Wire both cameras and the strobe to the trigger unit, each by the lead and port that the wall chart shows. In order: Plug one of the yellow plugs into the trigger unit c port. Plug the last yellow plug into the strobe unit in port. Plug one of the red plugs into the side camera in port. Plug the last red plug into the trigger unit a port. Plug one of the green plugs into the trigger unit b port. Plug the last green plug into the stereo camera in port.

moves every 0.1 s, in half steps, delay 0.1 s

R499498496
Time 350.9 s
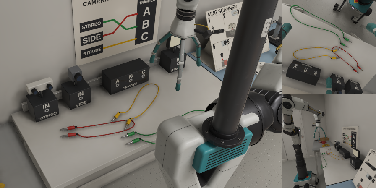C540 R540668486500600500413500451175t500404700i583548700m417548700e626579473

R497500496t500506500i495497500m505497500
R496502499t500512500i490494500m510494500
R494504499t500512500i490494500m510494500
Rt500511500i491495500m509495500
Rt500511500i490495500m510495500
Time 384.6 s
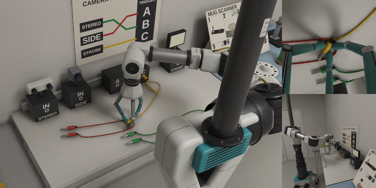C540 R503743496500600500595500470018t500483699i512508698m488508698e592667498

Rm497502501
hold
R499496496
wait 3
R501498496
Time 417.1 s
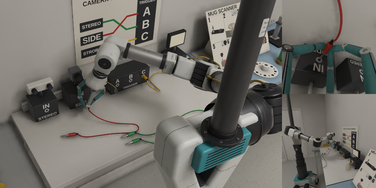C540 R456735508469594515418481446006t500486698i503506696m496506696e568676492

R490498512
R493498507
hold
hold
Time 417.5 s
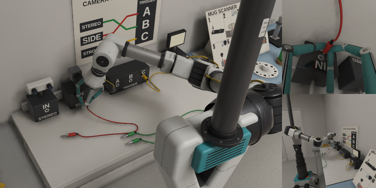C540 R455735510469594515418481446006t500486698i503506696m496506696e566676492

hold
R494498503
R493498507
R491498509507502505500
R491500507516504512500
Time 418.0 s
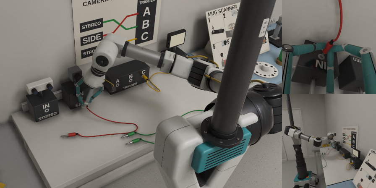C540 R454735511469594515418481446006t500486698i503506696m496506696e566676492

R491500507525506517500
R491502507532506522500
R493502507536508523500
R491502509536508525500
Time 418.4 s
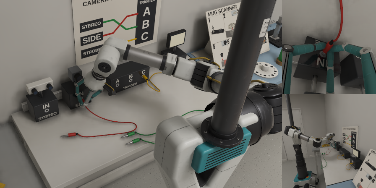C540 R453735513461588528418481446006t500486698i504506696m497506696e571678492

R488502512532508522500
R484500517527506518500
R483500521
R483498523
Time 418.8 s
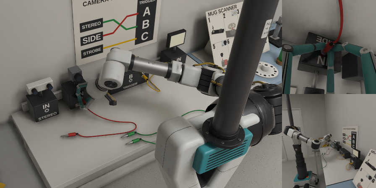C540 R452735514454579541418481446006t500486698i505506696m498506695e574682491

R486496516507500503500
hold
hold
hold
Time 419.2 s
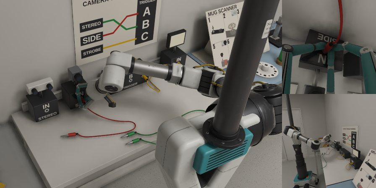C540 R451735515453576545418481446006t500486698i505506696m499506696e574682490

R486496516
R485496518
hold
R485498518
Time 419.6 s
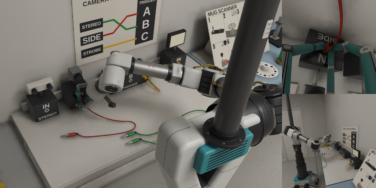C540 R451735515452575545418481446006t500486698i506505696m500506695e574682490

hold
R487498518
hold
hold
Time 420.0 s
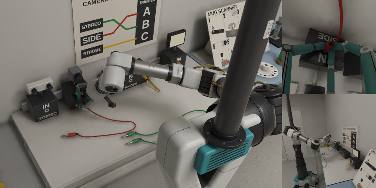C540 R451735516452575546418481445006t500486698i507505697m501506695e574683490

R491498509
R498498500
R501498496e509494505
R505498491i465478479
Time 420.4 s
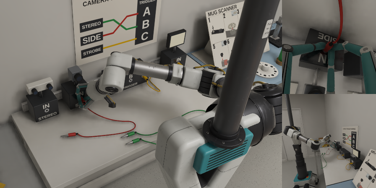C540 R451735516452575546418481445006t500486698i506505697m500506696e575683490

Rm529477480
R503496491
Rt500534485m530477479
hold
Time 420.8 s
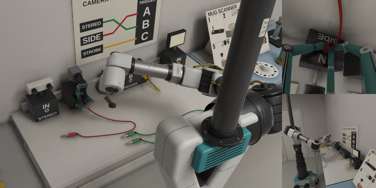C540 R451735515452575546418481446006t500486698i505506696m499506696e575682491

Rm531477479
hold
R501496494
R499496496
Rt500518494i482488491m517488491
R499498496t500501500i499500500m500500501
Rt500499500i501500500m499500500
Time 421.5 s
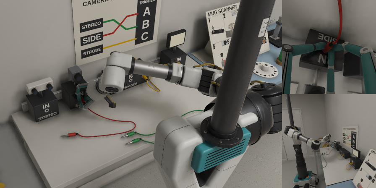C540 R451735515452575546418481446006t500486698i505506697m499507696e575682491

Rt500499500i501500500m499500500
R498498498t500499499i501500499m499500499
hold
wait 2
R501496496t500495500i506503501m490504501
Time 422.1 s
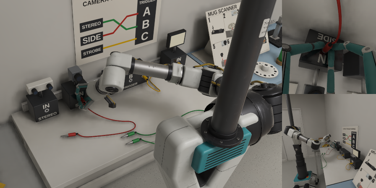C540 R451735515452575546418481446012t500483698i508507697m497508696e575682491

R505494491t500492501i508504502m484505502
R513490480t500494501i508503502m481505503
R520482469t500499501i505501501m481503503
R529464453499494492500t500502501i503500501m483503504
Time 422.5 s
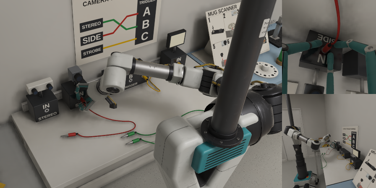C540 R453734513452575546418481446030t500475699i517511699m485511698e576682491

R537442440495486479500m489502503
R534432428492470463500m502499500
R518436420494450446500m508498499
R496456418494432436500m508498499
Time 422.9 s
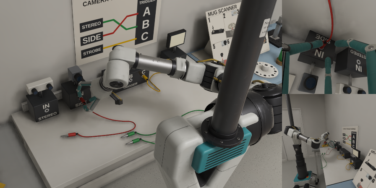C540 R459726504457581539422489438036t500477700i519511699m474513700e577678493

R476478421496418434500m505499500
R462498425494410436500
R457508430491406443500i501500500
R456512434488408449500
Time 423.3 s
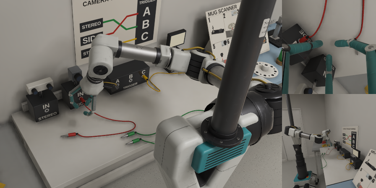C540 R456724490476594522457510410032t500477700i519511699m480511700e562667494

R458514437486412458500
R461514445485422466500
R469514454486432474500
R476510463487446482500
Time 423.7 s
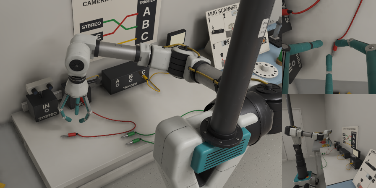C540 R451727480493599507506507400032t500477700i520511699m481511700e545662489

R482508472490460487500
R489504481493474491500
hold
hold
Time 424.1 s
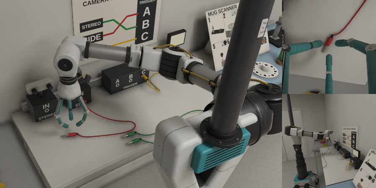C540 R448729475500600500529500404032t500477700i520511699m481511700e537661485

R499498496
hold
hold
R499514494
R499532490
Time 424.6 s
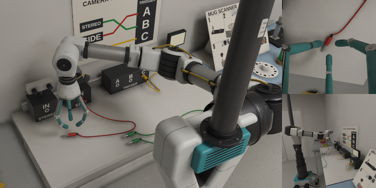C540 R448729475500600500530500405032t500477700i520511699m481511700e537661485

R498554488
R496564486502502502500
R497562490
R499552492
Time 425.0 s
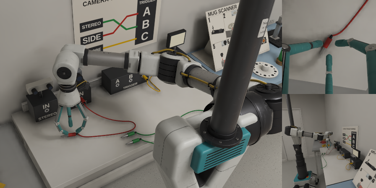C540 R448738474500600500529500404032t500477700i520511699m481511700e537666483

R499536496500500500500
R500522498
R500512498
hold
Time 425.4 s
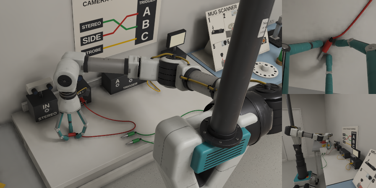C540 R448743473500600500529500404032t500477700i520511699m481511700e537668482

hold
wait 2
R502500500t500503500i498499500m502499500
Rt500505500i496498500m504497500
Rt500505500i496498500
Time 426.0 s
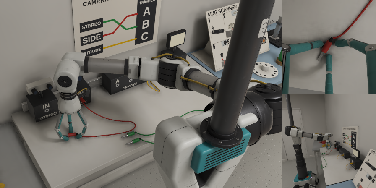C540 R448743473500600500529500404030t500479700i519510699m481511700e537668482

Rt500505500i496498500m504498500
Rt500505500i496498500m504498500
Rt500506500i496498500m504498500
Rt500502500i499500500m501499500
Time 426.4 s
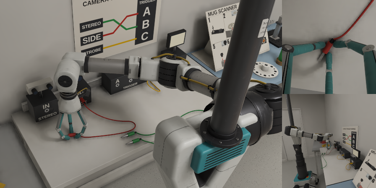C540 R448743474500600500529500404019t500484700i514508700m486509700e537668482

Rt500514495i485491494m516490494
Rt500527488i470481484m531481483
Rt500536482i462475477m539475476
Rt500536482i472476482m529475481
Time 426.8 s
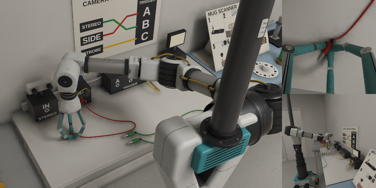C540 R448744474500600500529500404007t500487699i504507696m496507696e537668482

Rt500534484i469477480m532477480
Rt500533485
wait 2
R504498497496500515500t500527488i475480485m525480485
R508500499491500532500t500523491i480483489m520483489
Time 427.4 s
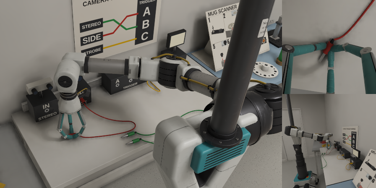C540 R448744474500600500529500404007t500487698i504507696m496507696e538668483

R514502502486500543500t500520492i484485491m517485491
R515502504485500547500t500518493i486487493m514487492
R515504504485500549500t500517494i488488494m513488493
R512508502485500549500t500516495i490489495m511489494
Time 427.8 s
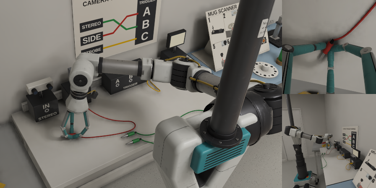C540 R448744473480598494529500404007t500487698i504507696m496507697e551674488

R512510502485500549500t500515495i491489496
R512512500485500549500t500514495i492489496m510489495
R512514500485500549500i493490496m510490495
R510514500487500546500
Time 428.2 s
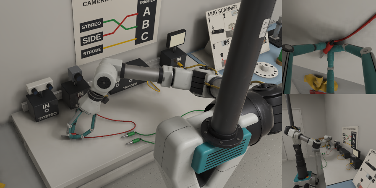C540 R449744474455588487529500404008t500487698i504508696m495508697e570683489

R508512501491500534500t500513496
R504508499
R500500498i495491497m509491496
R500490498
